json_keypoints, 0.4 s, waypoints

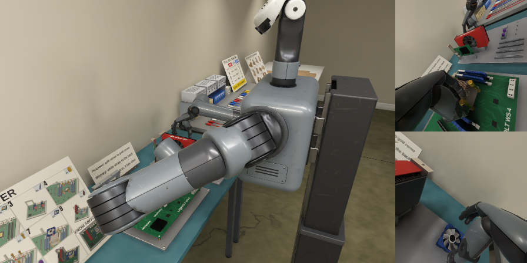R 584 -441 55, 0 1 -100, 100 -5 0, 76, tips 17 0 123, 28 93 125, 6 93 125, -13 41 67. L 427 9 80, -1 0 -100, -77 64 1, 18, tips 17 -30 124, 25 -64 125, 6 -64 125, -13 -40 66. Base. Camera -33 741 702, 37 -83 -43, -91 -41 0
{"right": {"points": [584.7, -442.1, 175.2, 536.6, -438.9, 55.4, 632.2, -443.5, 55.1], "thumb": [16.7, 0.5, 123.4], "index": [27.8, 92.6, 124.9], "middle": [5.6, 92.8, 124.5], "ring": [-13.1, 40.6, 67.0]}, "left": {"points": [428.5, 8.3, 199.7, 412.5, 20.6, 80.0, 441.4, -3.3, 79.5], "thumb": [16.6, -29.8, 123.8], "index": [25.1, -64.1, 124.9], "middle": [5.6, -63.5, 124.7], "ring": [-13.1, -40.1, 66.2]}, "base": [0.0, 0.0, 0.000]}

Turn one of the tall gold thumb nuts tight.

{"right": {"points": [584.3, -442.7, 174.6, 536.0, -439.5, 54.8, 631.9, -444.2, 54.5], "thumb": [17.1, 0.3, 123.9], "index": [28.0, 92.7, 124.7], "middle": [5.6, 92.7, 124.5], "ring": [-13.1, 39.9, 66.7]}, "left": {"points": [429.3, 6.5, 199.7, 410.8, 3.1, 79.7, 447.7, 10.0, 79.7], "thumb": [17.0, -30.2, 123.8], "index": [24.6, -63.3, 124.9], "middle": [5.6, -63.7, 124.8], "ring": [-13.4, -40.8, 65.6]}, "base": [0.0, -0.1, -0.001]}
